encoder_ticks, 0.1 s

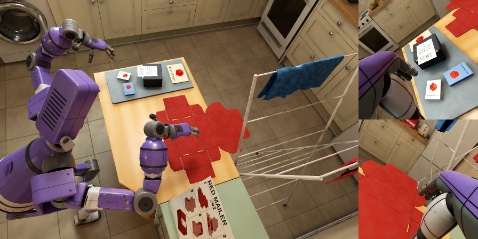R joints 116 27 -58 103 35 -96 59, 647 -68 946, 28 0 -96, 96 -5 28, 96, tips 15 -12 123, 21 106 124, 4 106 125, -13 107 122. L joints -21 76 104 116 95 -98 12, 362 455 1001, 0 0 -100, -100 0 0, 96, tips 15 12 123, 21 -106 124, 4 -106 125, -13 -107 122. Torso joints 243. Base. Camera 338 -519 1986, 26 45 -86, 94 -33 11
3369,2351,1391,3217,2444,961,2720,96,15,-12,123,21,106,124,4,106,125,-13,107,122,1809,2915,3235,3363,3131,938,2187,96,15,12,123,21,-106,124,4,-106,125,-13,-107,122,243,0,0,2048

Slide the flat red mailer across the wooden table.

3365,2350,1403,3215,2469,907,2749,96,15,-12,123,21,106,124,4,106,125,-13,107,122,1809,2915,3234,3363,3130,938,2187,96,15,12,123,21,-106,124,4,-106,125,-13,-107,122,243,0,0,2048
